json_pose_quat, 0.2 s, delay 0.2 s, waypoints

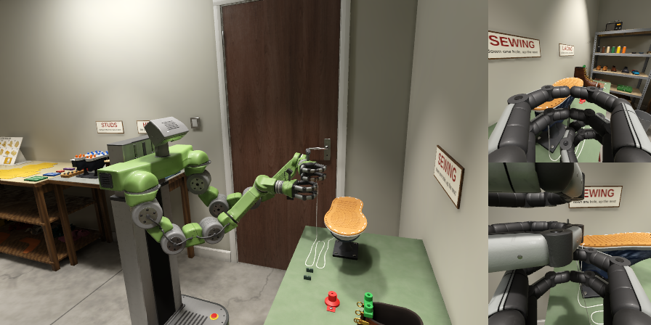R 679 182 1001, 100 -5 -1, -5 -100 0, 0, tips 18 -7 131, 18 6 131, -18 6 130, -18 -6 130. L 678 177 1071, 50 -87 0, -87 -50 0, 0, tips 18 7 131, 18 -7 131, -18 -7 131, -18 7 131. Base. Camera 890 -1037 1444, -40 89 -24, 92 40 -5
{"right": {"position": [0.679, 0.182, 1.001], "rotation": [0.017, 0.709, -0.018, 0.705], "gripper": 0.000, "thumb": [0.018, -0.007, 0.131], "index": [0.018, 0.006, 0.131], "middle": [-0.018, 0.006, 0.130], "ring": [-0.018, -0.006, 0.130]}, "left": {"position": [0.678, 0.177, 1.071], "rotation": [0.353, 0.612, -0.355, 0.613], "gripper": 0.000, "thumb": [0.018, 0.007, 0.131], "index": [0.018, -0.007, 0.131], "middle": [-0.018, -0.007, 0.131], "ring": [-0.018, 0.007, 0.131]}, "base": [0.000, 0.000, 0.000]}

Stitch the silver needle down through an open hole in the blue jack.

{"right": {"position": [0.679, 0.181, 1.001], "rotation": [0.020, 0.710, -0.017, 0.703], "thumb": [0.018, -0.004, 0.129], "index": [0.018, 0.001, 0.128], "middle": [-0.018, 0.001, 0.128], "ring": [-0.018, 0.000, 0.128]}, "left": {"thumb": [0.018, 0.003, 0.131], "index": [0.018, -0.001, 0.130], "middle": [-0.018, -0.006, 0.130], "ring": [-0.018, 0.006, 0.130]}}
